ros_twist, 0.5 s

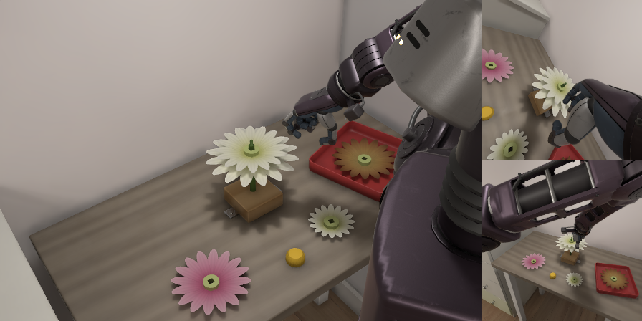R 293 -445 199, 0 -1 -100, 100 -8 0, 21, tips 13 16 91, 14 63 92, 6 37 62, -8 34 55, -18 33 49. Base. Camera 101 328 819, 30 -71 -64, -93 -36 -4

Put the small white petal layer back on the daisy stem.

twist: {linear: {x: -0.088, y: 0.005, z: -0.193}, angular: {x: 0.00, y: -0.01, z: 0.72}}
gripper: {position: 0.021}
thumb: {thumb_x: 0.000, thumb_y: 0.000, thumb_z: 0.000}
index: {index_x: 0.000, index_y: 0.000, index_z: 0.000}
middle: {middle_x: 0.000, middle_y: 0.000, middle_z: 0.000}
ring: {ring_x: 0.000, ring_y: 0.000, ring_z: 0.000}
little: {little_x: 0.000, little_y: 0.000, little_z: 0.000}
cmd_vel: {linear: {x: 0.000, y: 0.000}, angular: {z: 0.000}}
